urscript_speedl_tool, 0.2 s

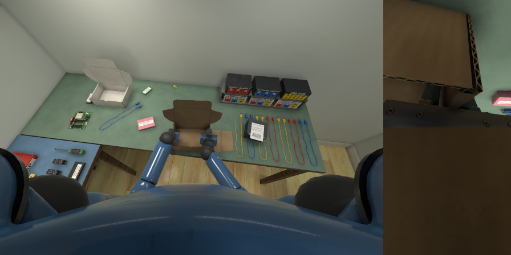R 113 831 418, 15 54 83, -99 4 15, 7. L -115 855 406, 2 85 52, -100 0 5, 24. Base. Head 0 62. Camera 881, 0 88 47, 100 0 0

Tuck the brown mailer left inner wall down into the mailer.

speedl(in_tool([0.002, -0.001, -0.004, 0.01, 0.00, -0.02]), a=5) # right
rq_move(129) # right
speedl(in_tool([0.000, 0.000, 0.000, 0.00, 0.00, 0.00]), a=5) # left
rq_move(255) # left
set_base([0.000, 0.000, 0.00])
set_head([0.00, 0.00])
